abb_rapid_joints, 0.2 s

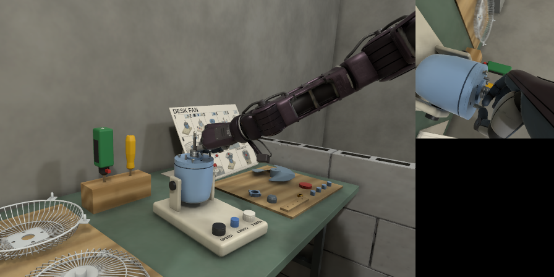R joints 64 50 -100 82 -17 -28 39, 627 -275 183, 68 -49 -55, 58 81 0, 0, tips 14 30 90, 15 47 91, 5 37 59, -8 34 53, -18 33 48. Torso joints 783. Base. Camera 157 279 363, 64 -74 -20, -75 -66 4
MoveAbsJ [64.1,50.4,-99.7,82.4,-16.6,-27.8,39.1], vmax, fine, tool0;
g_MoveTo 0.0;
Set_thumb [14.3,29.8,89.9];
Set_index [15.5,47.0,91.4];
Set_middle [5.4,36.6,58.7];
Set_ring [-8.3,33.8,52.9];
Set_little [-18.3,32.8,47.8];
Set_torso [782.6];
Set_base [0.0,0.0,0.0];

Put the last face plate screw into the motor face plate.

MoveAbsJ [59.0,51.4,-93.6,80.2,-29.9,-21.5,42.9], vmax, fine, tool0;
Set_thumb [14.3,31.0,89.4];
Set_index [15.4,45.6,90.6];
Set_middle [5.4,36.6,58.6];
Set_ring [-8.3,33.8,53.5];
Set_little [-18.1,32.8,47.8];
Set_base [-0.1,0.1,0.0];
